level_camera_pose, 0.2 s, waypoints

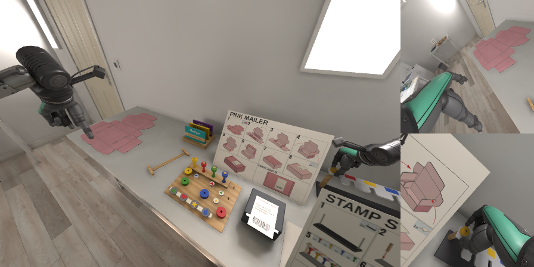R 541 444 365, -1 100 0, 48 0 88, 18, tips 14 24 124, 15 70 125, 6 43 71, -10 41 62, -22 39 57. L -388 244 368, 0 100 1, 84 1 -55, 96, tips 15 12 123, 24 -106 124, 6 -107 125, -10 -40 66, -21 -39 59. Base. Head 9 31. Camera 571, -1 58 81, 100 1 0
R635611341499600500548500588018t500500500i500500500m500500500r500500500l500500500 L403561342500600501584501445096t500500500i500500500m500500500r500500500l500500500 B500500500 E500500

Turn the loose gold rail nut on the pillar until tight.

R636611341499600501515499599018m500500502r500500502l501500502 Lt501500500m499500500
